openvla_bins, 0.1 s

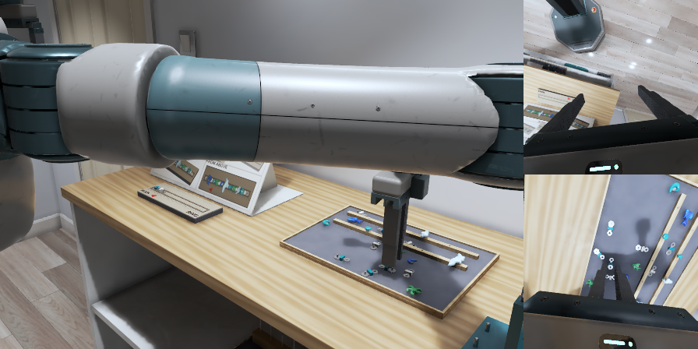R 231 144 815, 1 94 34, 57 -29 77, 19. L -553 -211 1043, 1 94 34, -94 -11 32, 128. Base. Camera 456, -1 -94 -34

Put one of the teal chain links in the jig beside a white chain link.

128 130 128 128 128 128 37 128 128 128 128 128 128 255 128 128 128
